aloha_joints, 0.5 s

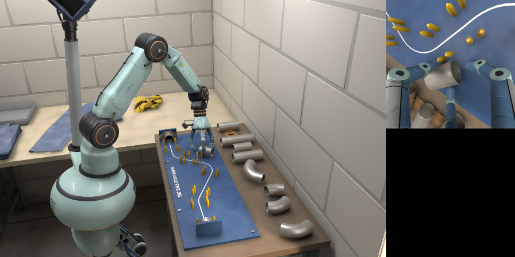R joints -12 32 106 -27 51 -37, 425 10 34, -14 -37 -92, 33 86 -40, 60, tips 0 -38 147, 33 19 147, -33 19 147. Torso joints 283. Base. Camera -200 -1234 861, 38 80 -46, 90 -44 -4
[-0.213, 0.550, 1.855, -0.477, 0.897, -0.640, 0.42, 0.000, -0.038, 0.147, 0.033, 0.019, 0.147, -0.033, 0.019, 0.147, 0.283, 0.000, 0.000, 0.000]

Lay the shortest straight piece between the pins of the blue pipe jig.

[-0.208, 0.563, 1.864, -0.487, 0.876, -0.631, 0.37, 0.000, -0.033, 0.147, 0.024, 0.014, 0.147, -0.028, 0.016, 0.147, 0.283, 0.000, 0.000, 0.000]
